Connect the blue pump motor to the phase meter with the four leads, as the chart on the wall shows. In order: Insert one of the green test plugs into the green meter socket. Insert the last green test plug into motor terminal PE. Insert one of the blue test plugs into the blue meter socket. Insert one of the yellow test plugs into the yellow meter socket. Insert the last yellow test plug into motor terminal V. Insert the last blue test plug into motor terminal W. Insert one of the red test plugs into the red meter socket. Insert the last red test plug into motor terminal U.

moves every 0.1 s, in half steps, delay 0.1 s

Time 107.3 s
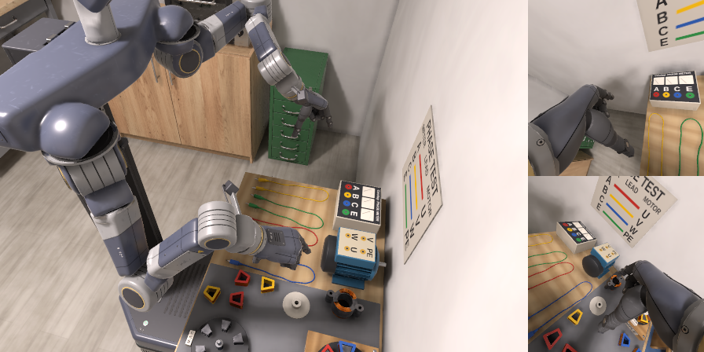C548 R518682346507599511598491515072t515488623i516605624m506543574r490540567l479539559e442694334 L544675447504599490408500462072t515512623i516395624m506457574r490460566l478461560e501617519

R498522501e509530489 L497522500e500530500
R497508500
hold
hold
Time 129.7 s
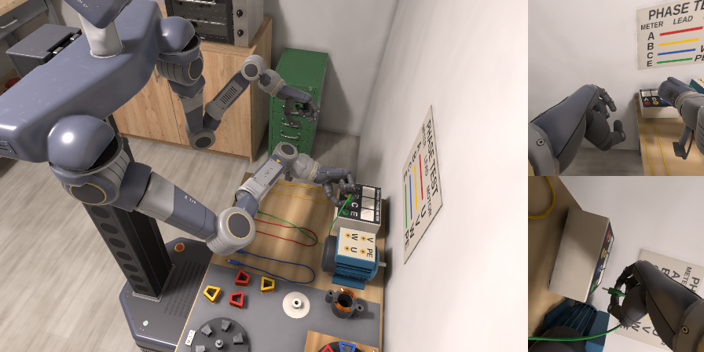C548 R571705401549542424585493552001t518535606i519557608m506545562r490543555l478542551e488672357 L540681461525584453403523488009t518470607i518435608m507457574r490460566l478461560e453705478

R499512498
R497508500
R496506498
R499504498
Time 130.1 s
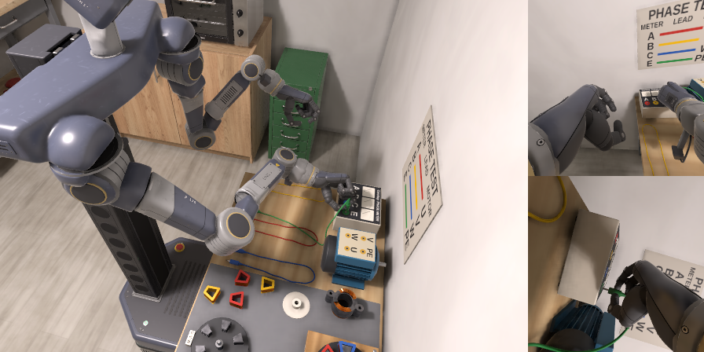C548 R571708401550542424585493552001t518535606i519557608m506545562r490543555l478542551e487673357 L540681461525584453403523488009t518470607i518435608m507457574r490460566l478461560e453705478

hold
hold
R495502497
hold
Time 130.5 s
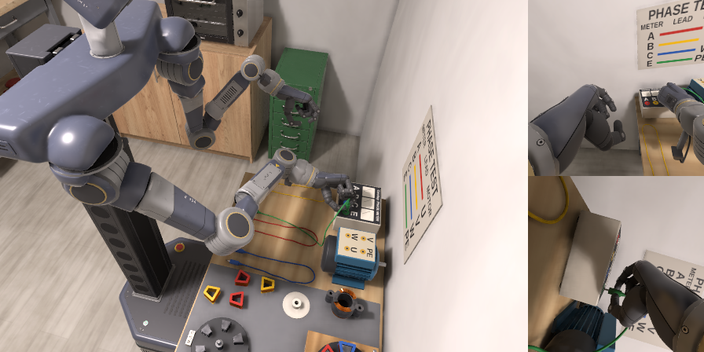C548 R571708401550542424585493552001t518535606i519557608m506545562r490543555l478542551e487673357 L540681461526584453403523488009t518470607i518435608m507457574r490460566l478461560e453705478

Rt501511494i501490495m500500501r500500501l501500500
Rt502513492i502488493
Rt502515491i503486492
Rt502517489i503484490
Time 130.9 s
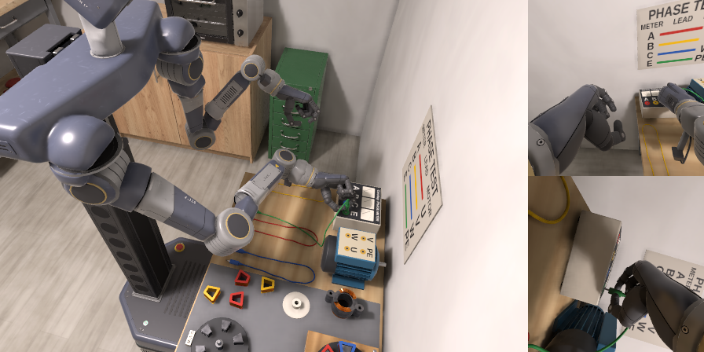C548 R570708401550542424585492552001t518535606i518557608m506545563r490543556l478542551e487674357 L540681461525584453403523488009t518470607i518435608m507457574r490460566l478461560e453705478

R499500498t502520487i504482488
R500500500t503521487i505481487
R500500503i504481487
R498500501
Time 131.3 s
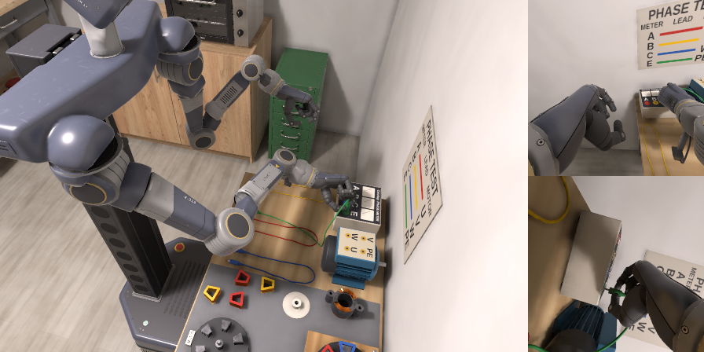C548 R570708401550542424585493552000t518536606i518557608m506545563r490543556l478542551e487673357 L540681460525584453403523488009t518470607i518435608m507457574r490460566l478461560e453705478

R496502498
R498502494
R500502494
R500502497
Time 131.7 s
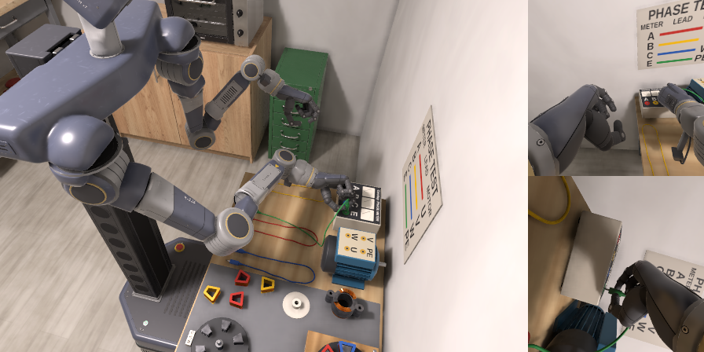C548 R570709401550542424585492552000t518536606i518557608m506545563r490543556l478542551e487674357 L540681461525584453403523488009t518470607i518435608m507457574r490460566l478461560e453705478

R500502500
hold
hold
R499494498
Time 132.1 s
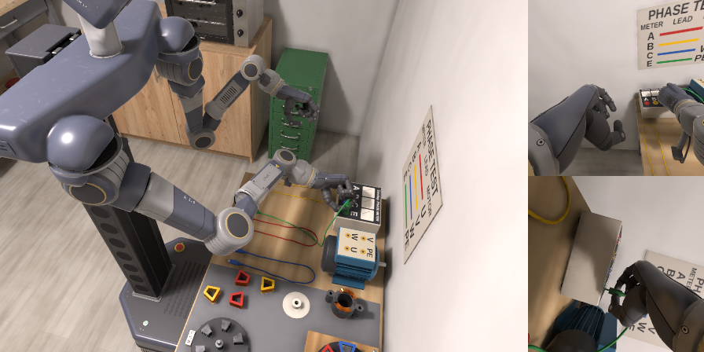C548 R571709401550542424585493552000t517536606i518557608m506545563r490543556l478542551e487674357 L540681460526584453403523488009t518470607i518435608m507457574r490460566l478461560e453705478

R499484498
R499480498t503519488i504482488
R497482500t502517490i503484490
Rt502513493i503488493m500500499r499500499l500500499
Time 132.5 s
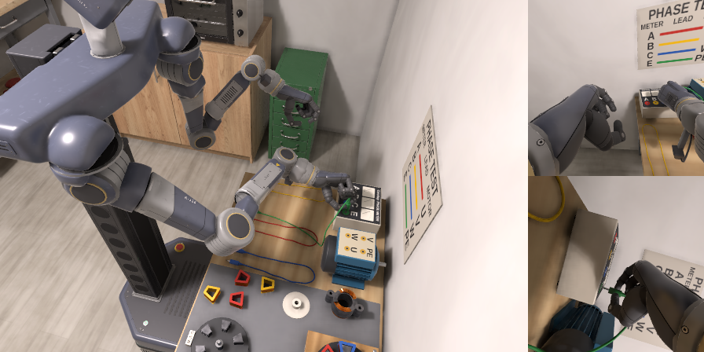C548 R571706401550542424585493552000t518536606i518557608m506545563r490543556l478542551e488673357 L540681461525584453403523488009t518470607i518435608m507457574r490460566l478461560e453705478

Rt501509495i502491495
hold
hold
R499502498500500503500
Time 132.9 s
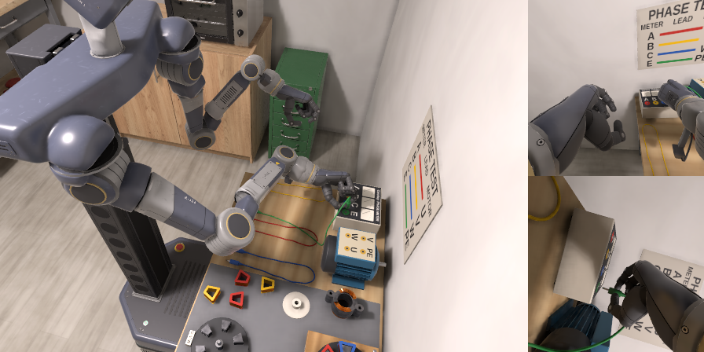C548 R571705401550542424585493552001t518535606i520557608m506545562r489543555l478542550e488673357 L540681461526584453403523488009t518470607i518435608m507457574r490460566l478461560e453705478

R497506497498500504500
R497508497498500504500
R499510498
R497508500
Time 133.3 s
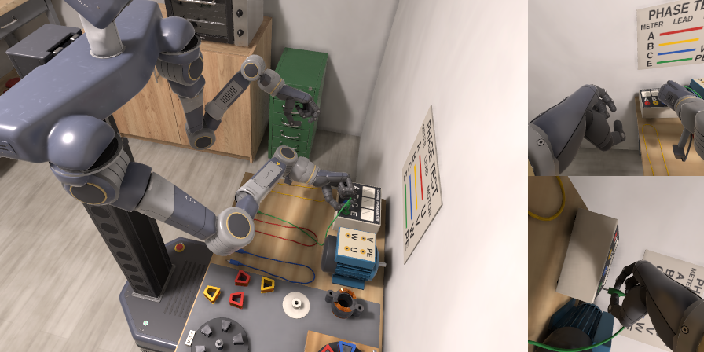C548 R571707401549543424585496552001t518535606i520557608m506545562r489543555l478542550e488673357 L540681461525584453403523488009t518470607i518435608m507457574r490460566l478461560e453705478

R497504500
R497504500
R497506500t502511494i501489494m500500501r500500501l501500501
R496504498
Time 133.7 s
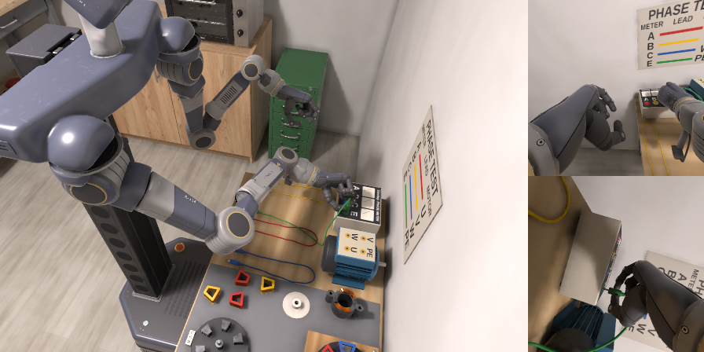C548 R571708401549543424585495552001t518535606i520557608m506545562r489543555l478542550e487673358 L540681461525584453403523488009t518470607i518435608m507457574r490460566l478461560e453705478

R495504497t502513492i500487492
R495506497t503515491i499484489
R494506500t503517490i499483487
Rt504518489i501481487
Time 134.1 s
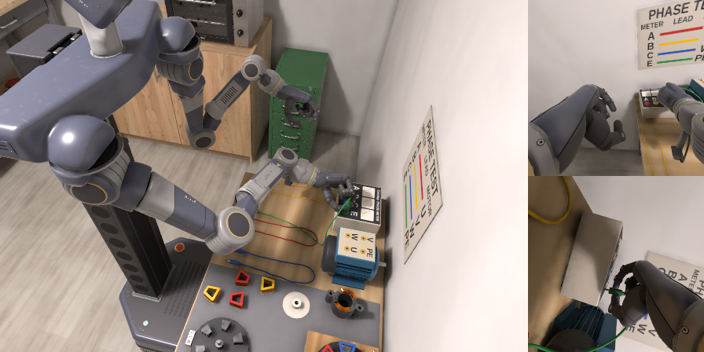C548 R571709401549542424585495552000t517536606i520557609m506545563r490543556l478542551e487674358 L540681461525584453403523488009t518470607i518435608m507457574r490460566l478461560e453705478

R497504500t505521487i504481486
R499504498
hold
hold
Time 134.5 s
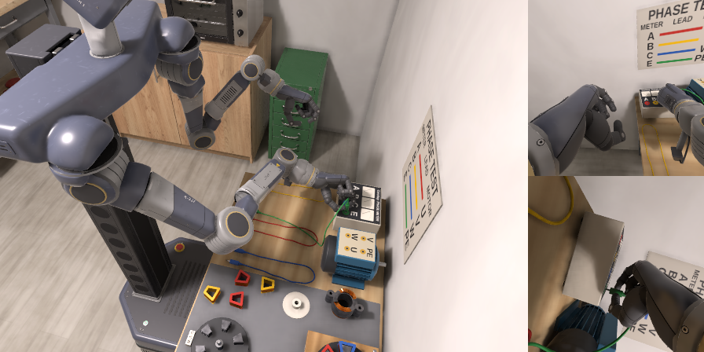C548 R570709401549542424585495552000t517536606i518557608m506545563r490543556l478542551e487674358 L540681460526584453403523488009t518470607i518435608m507457574r490460566l478461560e453705478

hold
R500500497
hold
R502500496
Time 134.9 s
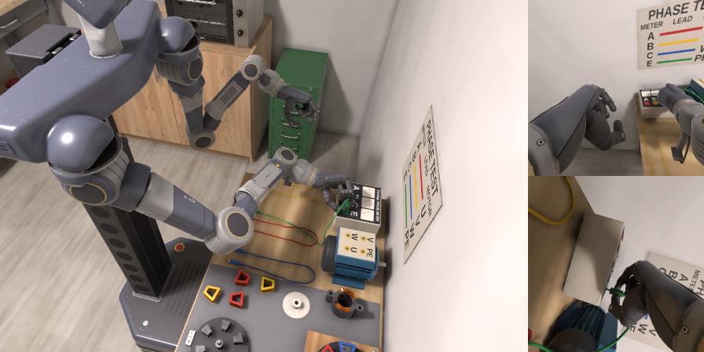C548 R571709401549543424585496552000t517536606i518557608m506545563r490543556l478542551e487674358 L540681460525584453403523488009t518470607i518435608m507457574r490460566l478461560e453705478

hold
R499502496
R496502495
R497502497
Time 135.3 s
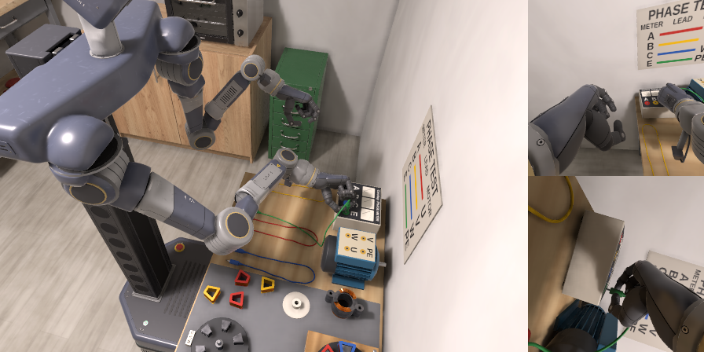C548 R571709400549543424585496552000t517536606i518557608m506545563r490543556l478542551e487674357 L540681461526584453403523488009t518470607i518435608m507457574r490460566l478461560e453705478

R499502498
hold
hold
R499504498t505523485i505479484
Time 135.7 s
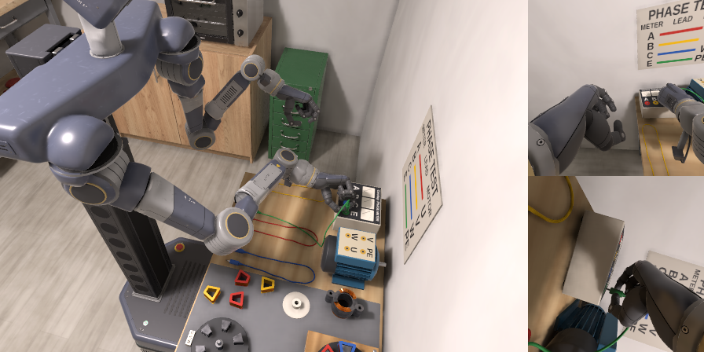C548 R571709400549543424585495552000t517536606i518557608m506545563r490543556l478542551e487674357 L540681461526584453403523488009t518470607i518435608m507457574r490460566l478461560e453705478

R499506498t505525483i506477482
R496508498
R496510498
R497512497t506525482
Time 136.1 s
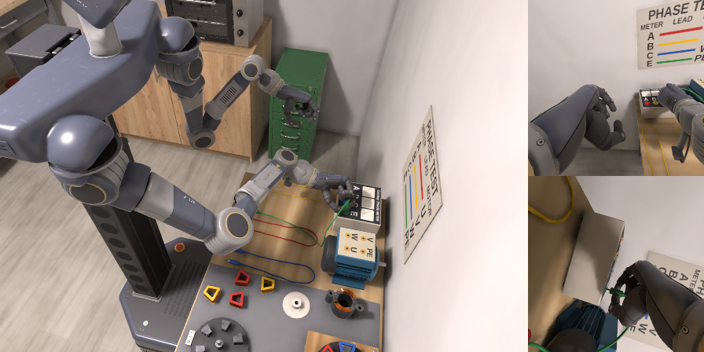C548 R570709401549542424585495552000t517536606i518557608m506545563r490543556l478542551e487674358 L540681461526584453403523488009t518470607i518435608m507457574r490460566l478461560e453705478

hold
R496506498
hold
hold
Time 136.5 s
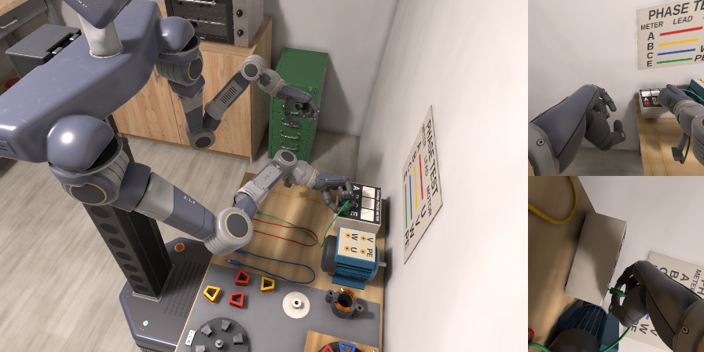C548 R570710400549543424585495552000t517536606i518557608m506545563r490543556l478542551e487674358 L540681461526584453403523488009t518470607i518435608m507457574r490460566l478461560e453705478

R495512497
R495516497
R493520495
R492522494
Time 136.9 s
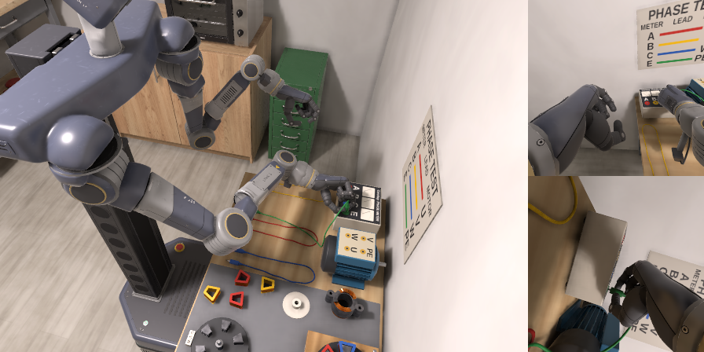C548 R570711400549542424585495552000t517537605i518557608m506545563r490543556l478542551e486674358 L540681461526584453403523488009t518470607i518435608m507457574r490460566l478461560e453704478

R491524492
R489526493t505524484i506475481
R489526493
R489526493
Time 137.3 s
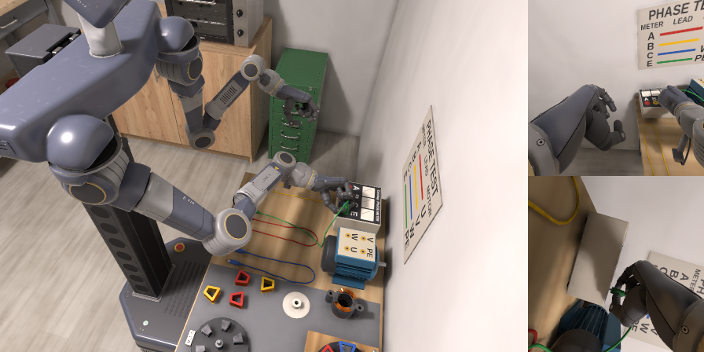C548 R570711400550542424585494552000t516538605i518558608m506545563r490543556l478542551e486675357 L540681461526584453403523488009t518470607i518435608m507457574r490460566l478461560e453705478

R493520495
R497514497
R500504497
R502498499
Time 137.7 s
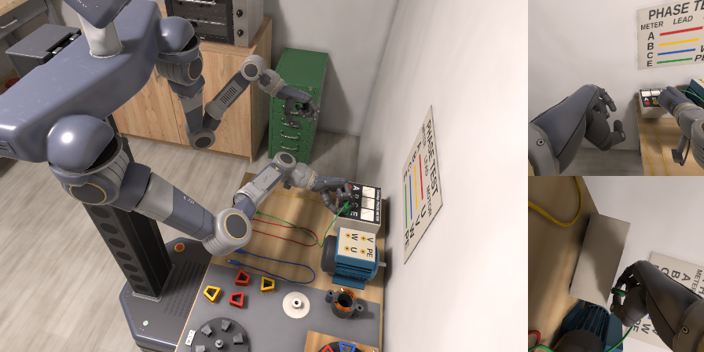C548 R570712401549543424585495552000t515538605i518558608m506545563r490543556l478542551e486675358 L540681461525584453403523488009t518470607i518435608m507457574r490460566l478461560e453705478

hold
R500498497
Rt505524482
hold
Rt504519487i505480486
Rt501507496i501492496
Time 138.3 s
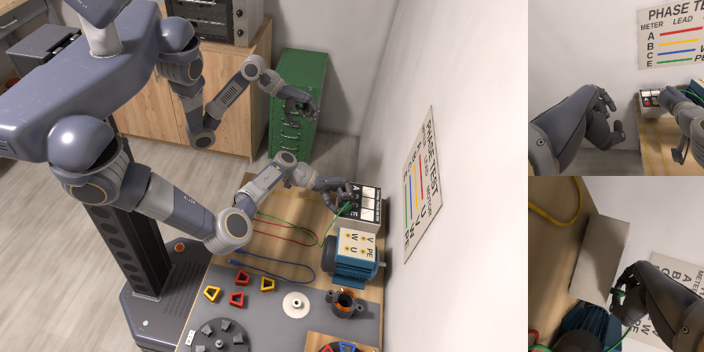C548 R570712401549543424585496552000t516537606i518557608m506545563r490543556l478542551e486675358 L540681461526584453403523488009t518470607i518435608m507457574r490460566l478461560e453705478

Rt500499500i500501500
R499500498t500498500i500502500
Rt500497501i499503500
Rt501496501i500504500
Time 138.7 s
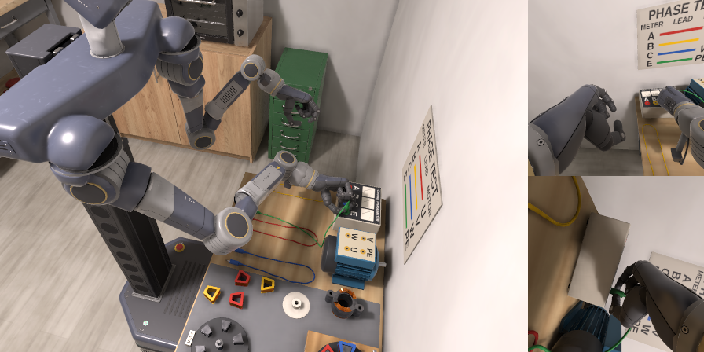C548 R571712401549543424585496552003t516534606i518560609m506545563r490543556l478542551e486675358 L540681461526584453403523488009t518470607i518435608m507457574r490460566l478461560e453705478

Rt501495502i499505500m500499505r500498503l500498504
Rt501497500i500503499m500498507r500499503l500499503
Ri500501499m500498507r500498506l501498506
Rt501501499m500500506r500499503l500500503
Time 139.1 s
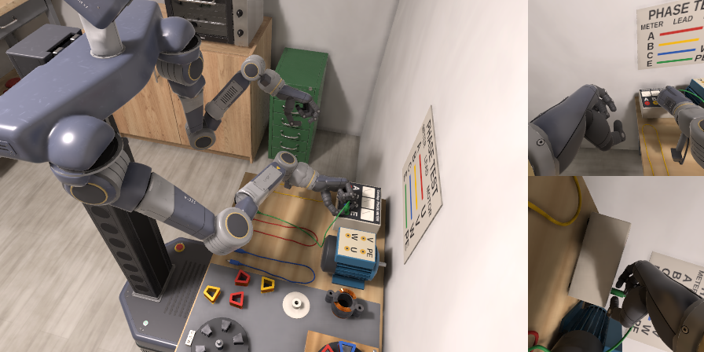C548 R571712401549543424585496552008t517530607i518564608m506543569r490542560l478540554e486675358 L540681461525584453403523488009t518470607i518435608m507457574r490460566l478461560e453705478

Rm500500504r500500502l500500503
R497498500m500500503r500500502l500500502
R497496500m500500502
R496488498498500504500r500500502
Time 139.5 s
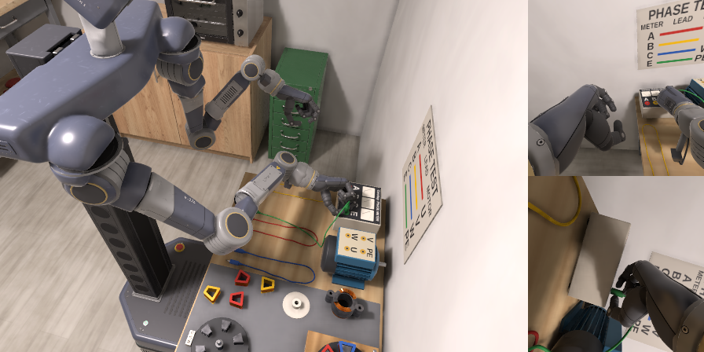C548 R571712401549543424585496552007t517531606i518564608m506543573r490541563l478540558e486675358 L540681461525584453403523488009t518470607i518435608m507457574r490460566l478461560e453705478

R497482497498498510500r500500502l501500501e509486495
R497486497e507488496
Re503496500
Rr500499501l500499501
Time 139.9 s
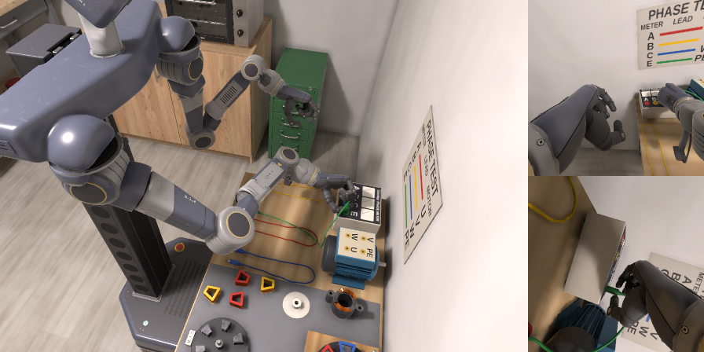C548 R570709401547544424585500553007t518531606i518564608m506543574r490541565l478539559e487673357 L540681460525584453403523488009t518470607i518435608m507457574r490460566l478461560e453704478

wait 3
R497500497
hold
R497500497500502500500
R499498498
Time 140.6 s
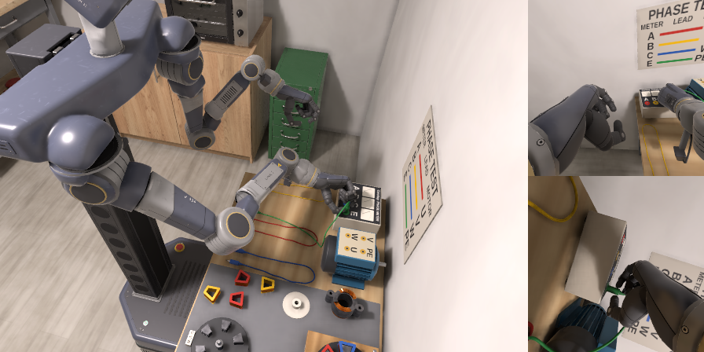C548 R570710400547544423585500552007t518531606i518564608m506543574r490540566l478539560e487673357 L540681460525584453403523488009t518470607i518435608m507457574r490460566l478461560e453704478

hold
hold
Rt500504500i500495500
hold
Rt500504500i501495500
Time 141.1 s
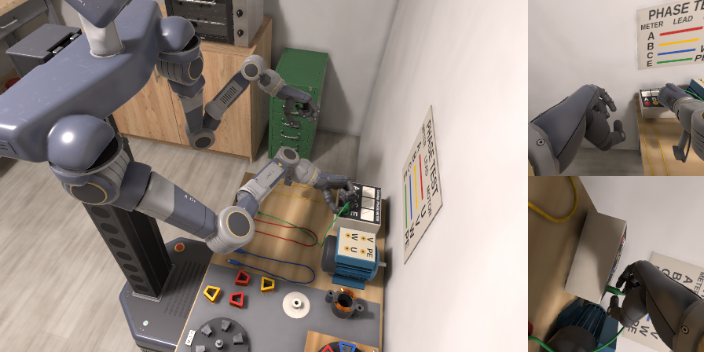C548 R570710400547544423585500552005t518533606i518562608m506543574r490540566l478539560e488673358 L540681461525584453403523488009t518470607i518435608m507457574r490460566l478461560e453704478

Ri500499500
Rt500501499i501496498
Rt502511493i503486492m500500498r500500498l501501498
Rt503520486i505479485m500500497r500500497
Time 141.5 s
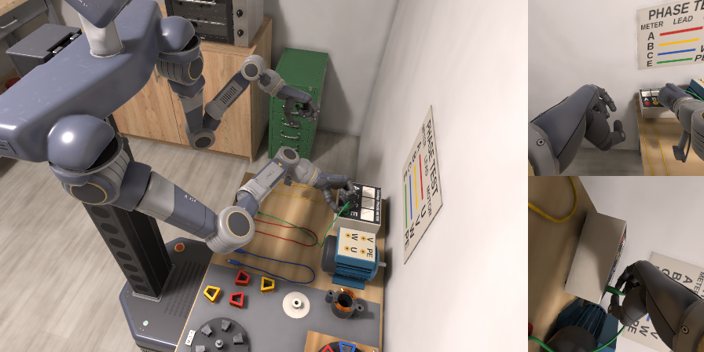C548 R570710400547544423585500552000t518536606i520558607m506543574r490540565l478539559e488673358 L540681461525584453403523488009t518470607i518435608m507457574r490460566l478461560e453704478

Rt503522484i504478483m500500497l501501497
R493504498t502522485i502476482m500500497r500500497
R492506496t504523485m500500497r500500497l501500498
R492510496m500500497l500500498
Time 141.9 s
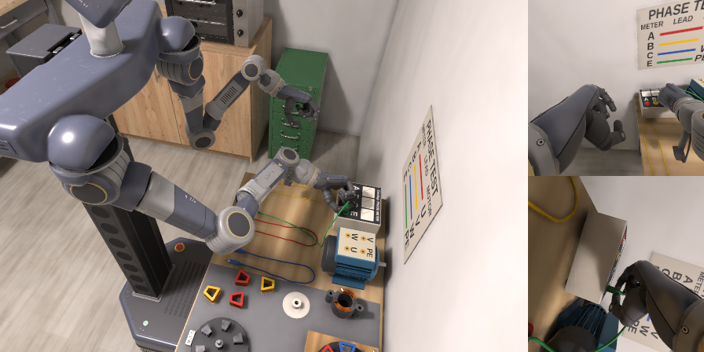C548 R570710400547544423585500552000t517537605i518558608m506543570r490540562l479540556e487673358 L540681461525584453403523488009t518470607i518435608m507457574r490460566l478461560e453704478

R490514495m500500497r500500497l500500498
R490520495
R489522493m500500497r500501497l500501498
R488524492
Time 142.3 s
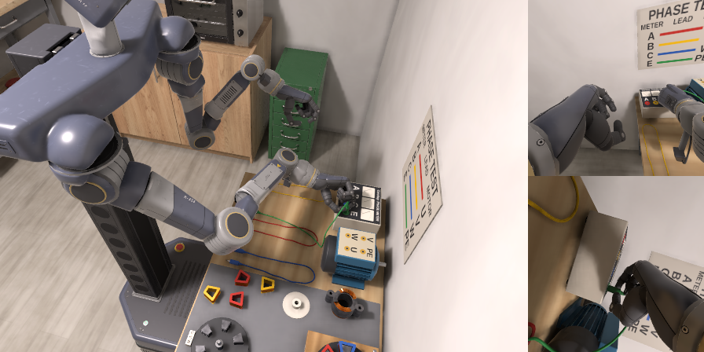C548 R570710400548543423585498552000t517538605i518559608m506543566r490540559l478540554e487674357 L540681461526584453403523488009t518470607i518435608m507457574r490460566l478461560e453704478

R488526492m500500497r500501498l500501498
R489524493
R493518495
R496512498t505521485m500501499r500501499l500501499
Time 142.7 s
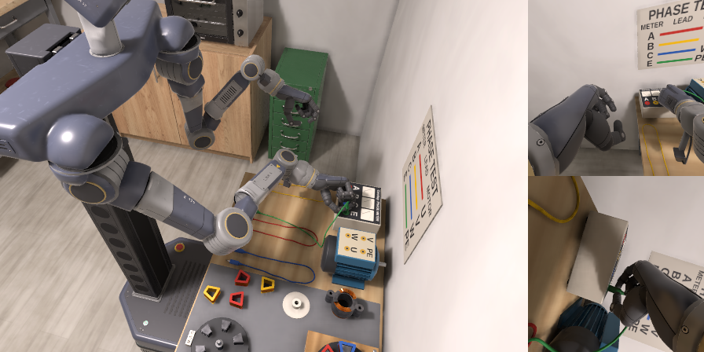C548 R570710400547544423585498552000t516539605i518559608m506543564r490541557l478541552e487674357 L540681461526584453403523488009t518470607i518435608m507457574r490460566l478461560e453704477

R499504498
R499502498
hold
hold
R497500497
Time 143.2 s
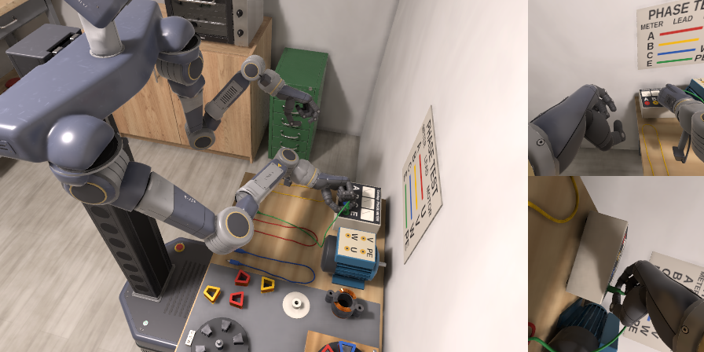C548 R570710400547544423586500552000t516538605i518559608m506544563r490542556l478542551e487673358 L540681460525584453403523488009t518470607i518435608m507457574r490460566l478461560e453704478

R497496497
hold
hold
hold
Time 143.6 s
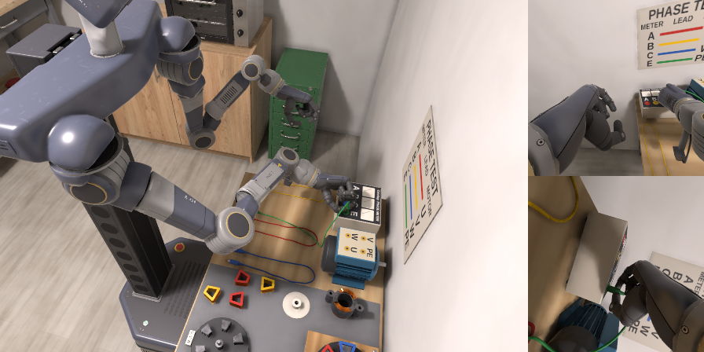C548 R570710400547544423585500552000t517538605i518559608m506544563r490542556l478542551e487673358 L540681461525584453403523488009t518470607i518435608m507457574r490460566l478461560e453704478

R496498498t502512493i503486493 Lt499508499i498493499
Rt499500500i500499500
Rt500498500i500501500 Li499494500
Rt500497500i500503500 Lt500502500i500498500
Rt500496500i500503499
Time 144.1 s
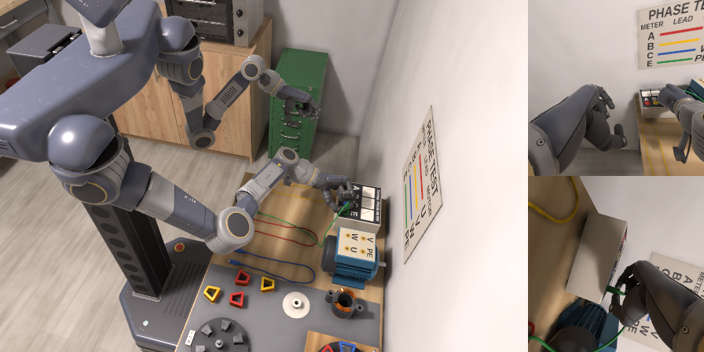C548 R570710400547544423585500552002t517536605i518561608m506544563r490542556l478542551e487673358 L540681461526584453403523488020t517478606i517428608m507457574r490460566l478461560e453704478

Rt500494500i499504499m500499503r500499502l500499501
Rm500500506l501497503
Rm500498507r500499506l500499503
Rt500499501m500500506l501499505
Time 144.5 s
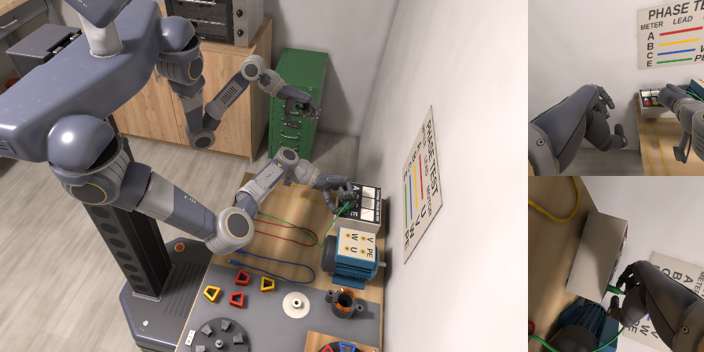C548 R570710400547544423586500552009t517530605i518565608m506544568r490541559l478540554e487673358 L540681460525584453403523488020t517477606i517428608m507457574r490460566l478461560e453704478

Ri500499500m500500505l501499504
R497500500m500501504r500500502l501499504
Rr500500502
R491494508r500500502l500500502
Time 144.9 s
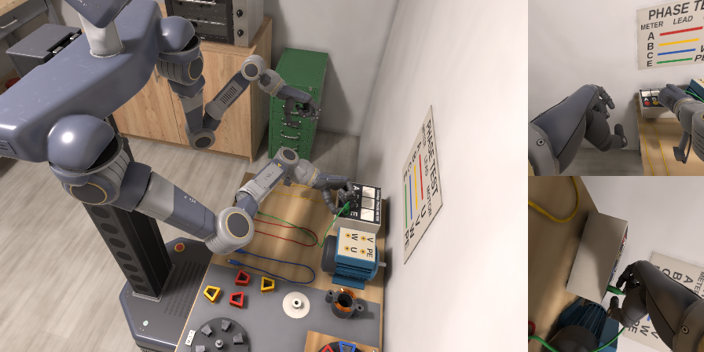C548 R570710400547544423586500552009t517530606i518564608m506544574r490541563l479539558e487673358 L540681461525584453403523488020t517477606i517428608m507457574r490460566l478461560e453704478

R482482523503500500500r500500502
R477458525511508504500r500500502 L492500491500506500500
R476428512523518512500e516476507 L483500477500516503500
R483414483535526517500e518470490 L474504459500530503500
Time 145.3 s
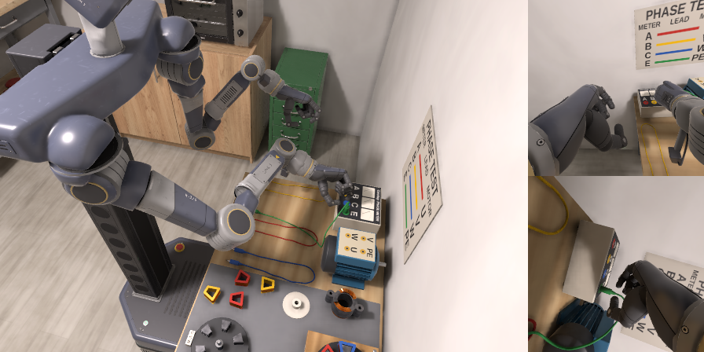C548 R566702404540553425589499546009t517530606i518564608m506544574r490541566l479539560e489671360 L539681458522584451403522494020t517477606i517428608m507457574r490460566l478461560e453704478

R494418450542530519500 L465510440501544504500e504498515
R499432428547532518500 L460516431501554507500e509496524
R497444419547532515500 L460520431502558506500e516494526
R493456417549532511500 L461524436501560504500
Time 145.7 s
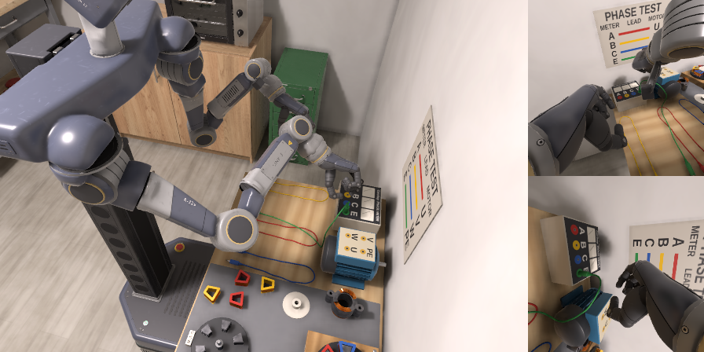C548 R564688392515580442597500524009t517530606i518564608m506544574r490541566l479539560e490668352 L530685445499585448407518531020t517477606i517428608m507457574r490460566l478461560e455703482

R487466417549532508500 L463526440502560506500
R479474416549532506500 L465528443502558506500
R473482415549532503500 L468530446504558505500
R467488415550532500500 L470532449504558505500
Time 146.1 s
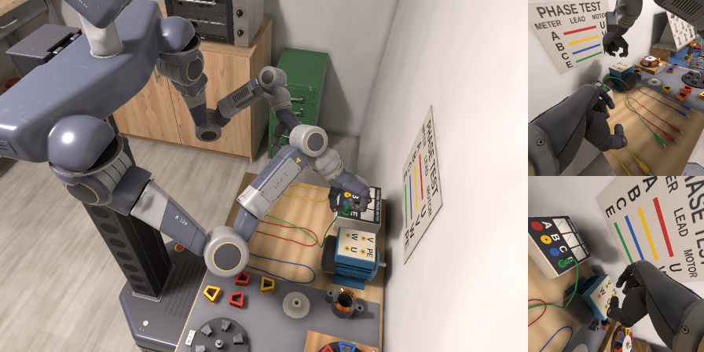C548 R560682375501597475600499500009t517530606i518564608m506544574r490541566l479539560e484673341 L522691432473586456429513569020t517477606i517428608m507457574r490460566l478461560e461701487

R463494416547532497500 L473532452505558503500
R459498417547532494500e441546464 L475534458505558503500
R453502417548532491500e431550471 L475536461504560502500
R443506417548532488500e419558485 L478538464504558502500
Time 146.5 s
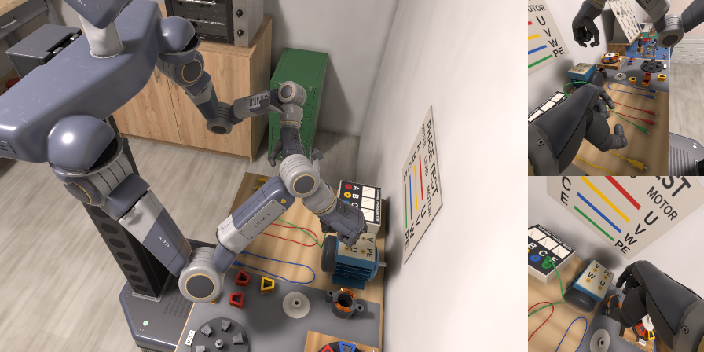C548 R551682357503599511597499475009t517530606i518564608m506544574r490541566l479539560e471683333 L516699424455586477467509594020t517477606i517428608m507457574r490460566l478461560e473697491

R434510419547532484500 L479540466506558500500
R427512420544532484500 L479542468507558499500
R421516425540530482500 L480546473507558499500e566470486
R428516440533524483500 L479552476504558499500e562470477
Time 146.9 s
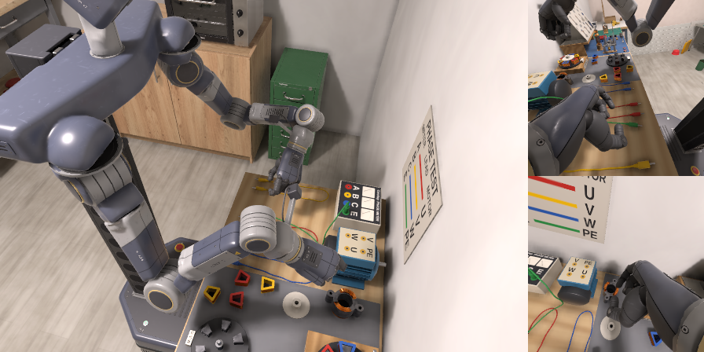C548 R536684341523588541588500453009t517530606i518564608m506544574r490541566l479539560e449697337 L511709418450586503512503599020t517477606i517428608m507457574r490460566l478461560e487691489

R445512460521516488500 L478558477504556499500
R466506479510508494500 L480558483504546499500
R485504492 L484552493503530497500
L489536499500514497500
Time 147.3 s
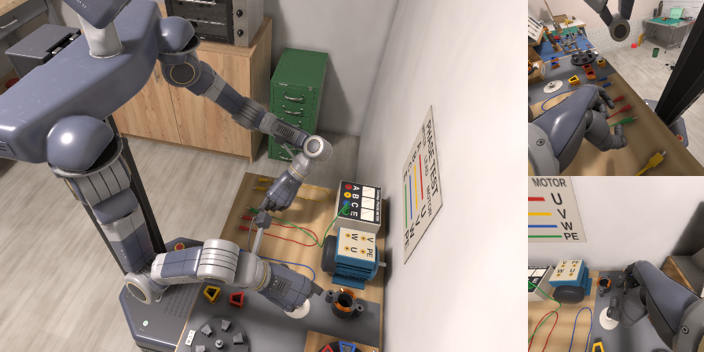C548 R529686335532582548584500446009t517530606i518564608m506544574r490541566l479539560e440702343 L507721415455586522545500589020t517477606i517428608m507457574r490460566l478461560e495688482

R500498503500500500500 L493516501
L497502503500502500500
hold
hold
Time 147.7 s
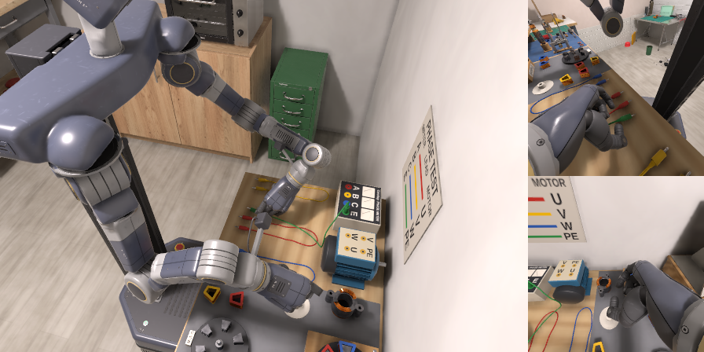C548 R529686335532582548584500446009t517530606i518564608m506544574r490541566l479539560e440702343 L507723415456586524547500588020t517477606i517428608m507457574r490460566l478461560e495688482

hold
hold
R498500504
hold
hold
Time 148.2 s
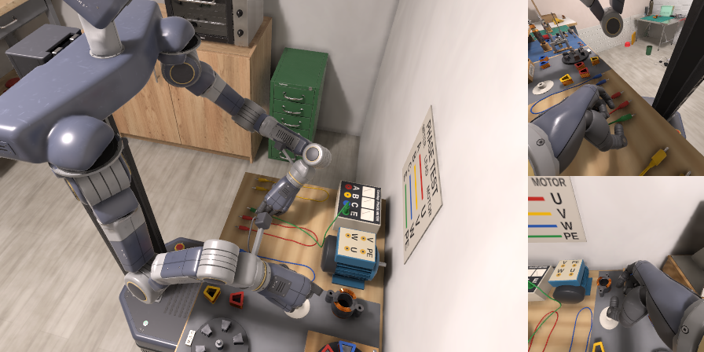C548 R529686336531582548584500446009t517530606i518564608m506544574r490541566l479539560e440702343 L507723415456586524547500588020t517477606i517428608m507457574r490460566l478461560e495688482

L497500500
hold
L496500501500496500500t500496500i500504500
L493504504500480500500t500495500i500505500
L488514505499464498500
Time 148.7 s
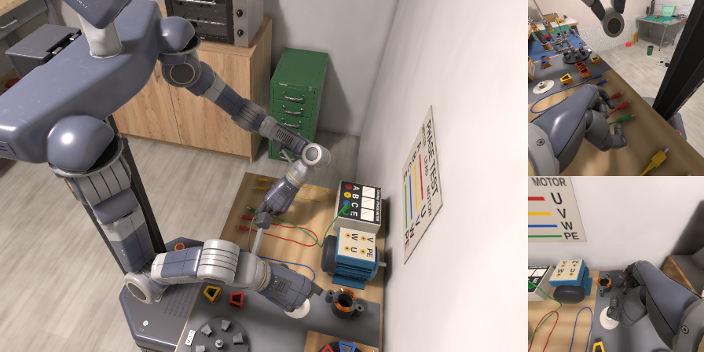C548 R529686336531582548584500446009t517530606i518564608m506544574r490541566l479539560e440702343 L506724415454586521541500591016t517475606i517431608m507457574r490460566l478461560e492689483

R497498503 L481526505500450497500i500504500
L480536507502444499500i500503500e399546517
L485536504500462500500t500499500e426532505
L493532501500484500500t501500500e463514497
